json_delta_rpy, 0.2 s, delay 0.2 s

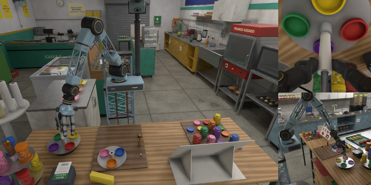R 586 -420 172, 33 -32 -89, 71 71 0, 18, tips 0 -21 176, 30 94 176, 0 20 178, -30 105 172. Base. Camera 1557 -8 899, -89 12 -45, 14 99 0

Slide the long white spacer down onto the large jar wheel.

{"arm": {"position": {"x": -2.9, "y": 3.1, "z": 7.3}, "grip": 0.14, "thumb": {"thumb_x": 0.0, "thumb_y": -0.9, "thumb_z": 0.0}, "middle": {"middle_x": 0.0, "middle_y": 1.1, "middle_z": 0.2}}}
